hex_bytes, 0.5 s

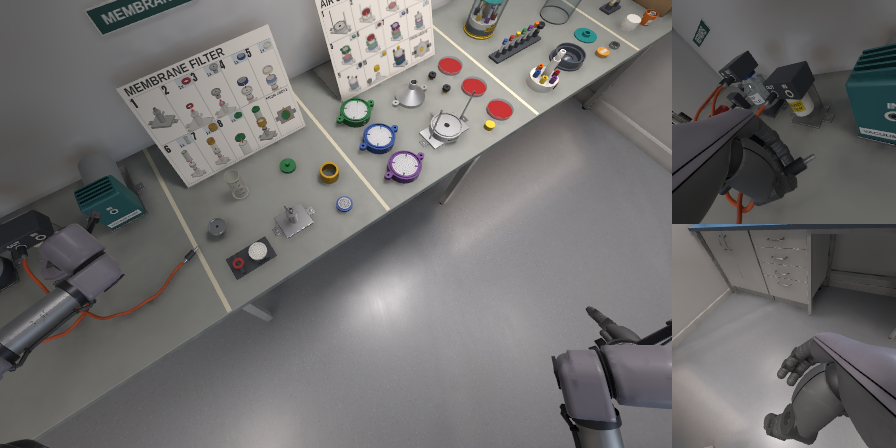R 511 620 58, 14 71 69, 71 41 -57, 45, tips 15 17 124, 23 77 126, 5 77 125, -11 40 66, -27 38 59. L -597 729 207, -4 100 6, 100 4 1, 8, tips 15 -35 124, 22 -59 126, 5 -57 124, -12 -42 56, -28 -41 51. Base. Camera 827, 0 92 39, 100 0 0

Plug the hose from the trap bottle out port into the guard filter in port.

8008008008008008008738008008008008008008008008008008008008008008007045D07598967C8386FFF800800800800800800800800800800800800800800800800800800
